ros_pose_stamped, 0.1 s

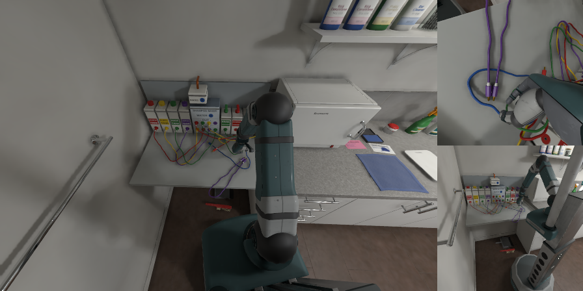R 570 -99 916, 21 -63 -75, 19 78 -60, 8, tips 15 30 123, 16 63 124, 6 43 74. Base. Head -10 49. Camera 16 160 1661, 64 -11 -76, -17 -99 0
pose: {position: {x: 0.5701, y: -0.0993, z: 0.9161}, orientation: {x: 0.056, y: 0.934, z: -0.329, w: 0.130}}
gripper: {position: 0.0077}
thumb: {thumb_x: 0.0152, thumb_y: 0.0305, thumb_z: 0.1233}
index: {index_x: 0.0156, index_y: 0.0633, index_z: 0.1244}
middle: {middle_x: 0.0061, middle_y: 0.0431, middle_z: 0.0737}
base: {forward: 0.0000, left: 0.0000, turn_left: 0.000}
head: {pan: -0.169, tilt: 0.861}

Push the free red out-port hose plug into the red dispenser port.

pose: {position: {x: 0.5744, y: -0.1092, z: 0.9000}, orientation: {x: 0.065, y: 0.932, z: -0.331, w: 0.131}}
gripper: {position: 0.0000}
thumb: {thumb_x: 0.0162, thumb_y: 0.0435, thumb_z: 0.1193}
index: {index_x: 0.0176, index_y: 0.0503, index_z: 0.1204}
middle: {middle_x: 0.0061, middle_y: 0.0431, middle_z: 0.0717}
head: {pan: -0.171, tilt: 0.861}
